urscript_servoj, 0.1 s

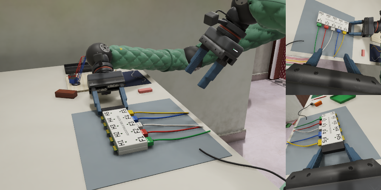R joints 54 40 -38 72 -76 79 -63, 953 -315 17, 15 80 -57, 98 -18 0, 70. L joints 90 21 -84 106 -117 76 76, 780 -145 136, 49 -28 -83, -23 -96 18, 69. Torso joints 515. Camera 1218 361 362, -44 -81 -39, -87 49 -2
servoj([0.9489, 0.7048, -0.6579, 1.2629, -1.3228, 1.3764, -1.1043]) # right
rq_move(94) # right
servoj([1.5637, 0.3747, -1.4624, 1.8548, -2.0477, 1.3330, 1.3303]) # left
rq_move(94) # left
set_torso([0.515])

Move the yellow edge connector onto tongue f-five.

servoj([0.9446, 0.7048, -0.6569, 1.2632, -1.3233, 1.3696, -1.1019]) # right
rq_move(117) # right
servoj([1.5641, 0.3735, -1.4623, 1.8526, -2.0454, 1.3332, 1.3278]) # left
